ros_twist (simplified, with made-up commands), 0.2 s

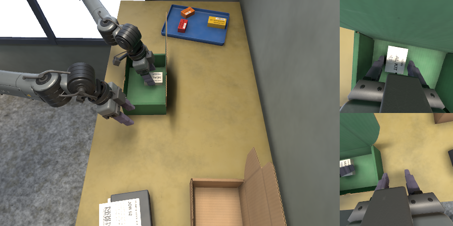R 536 -16 120, 39 26 -88, 55 -83 0, 46. L 458 214 37, 26 16 -95, 55 -84 0, 67. Base. Camera 863 -280 800, -28 43 -86, 84 54 0

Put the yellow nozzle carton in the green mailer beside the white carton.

right_twist: {linear: {x: 0.000, y: 0.000, z: 0.000}, angular: {x: 0.00, y: 0.00, z: 0.00}}
right_gripper: {position: 0.046}
left_twist: {linear: {x: -0.001, y: 0.003, z: 0.194}, angular: {x: 0.00, y: 0.00, z: 0.00}}
left_gripper: {position: 0.067}
cmd_vel: {linear: {x: 0.000, y: 0.000}, angular: {z: 0.00}}
